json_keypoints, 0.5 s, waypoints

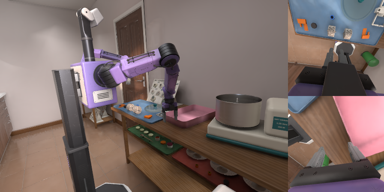R 471 -244 71, 1 0 -100, 93 -36 1, 75. L 451 275 295, 1 0 -100, -1 -100 0, 20. Base. Camera -215 -929 463, 56 80 -22, 81 -58 -7
{"right": {"points": [469.3, -243.5, 190.7, 426.3, -226.8, 70.2, 515.0, -261.0, 71.2]}, "left": {"points": [450.0, 274.5, 414.8, 450.4, 254.7, 294.8, 450.9, 294.4, 294.8]}, "base": [0.0, 0.0, 0.000]}

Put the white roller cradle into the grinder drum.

{"right": {"points": [469.2, -243.7, 190.8, 426.3, -226.9, 70.2, 515.0, -261.2, 71.4]}, "left": {"points": [450.1, 274.5, 414.8, 450.5, 254.6, 294.8, 451.1, 294.3, 294.8]}, "base": [7.2, 0.1, 0.028]}
